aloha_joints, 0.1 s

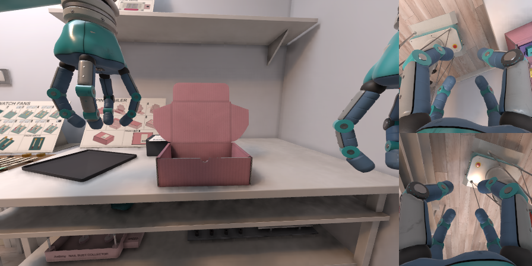R joints 88 58 -59 133 -76 95 125, 315 -165 940, 0 0 -100, -87 50 0, 46, tips 0 -30 123, 30 0 123, 0 29 123, -30 0 123. L joints 92 65 -61 125 -71 97 111, 356 199 979, -1 1 -100, 87 50 -1, 46, tips 0 30 123, 30 0 123, 0 -30 123, -29 0 123. Torso joints 345. Base. Head 9 10. Camera 170 14 993, 97 15 -17, 15 -99 0
[1.612, 1.142, -1.062, 2.174, -1.232, 1.690, 1.939, 0.36, 0.000, 0.030, 0.123, 0.030, 0.000, 0.123, 0.000, -0.030, 0.123, -0.029, 0.000, 0.123, 1.529, 1.018, -1.036, 2.329, -1.325, 1.658, 2.179, 0.36, 0.000, -0.030, 0.123, 0.030, 0.000, 0.123, 0.000, 0.029, 0.123, -0.030, 0.000, 0.123, 0.345, 0.000, 0.000, 0.000, 0.154, 0.167]

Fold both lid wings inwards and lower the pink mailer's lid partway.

[1.605, 1.146, -1.056, 2.158, -1.257, 1.690, 1.878, 0.39, 0.000, 0.033, 0.123, 0.033, 0.000, 0.123, 0.000, -0.033, 0.123, -0.032, 0.000, 0.123, 1.527, 1.013, -1.030, 2.297, -1.348, 1.660, 2.098, 0.39, 0.000, -0.033, 0.123, 0.033, 0.000, 0.123, 0.000, 0.033, 0.123, -0.033, 0.000, 0.123, 0.345, 0.000, 0.000, 0.000, 0.154, 0.167]
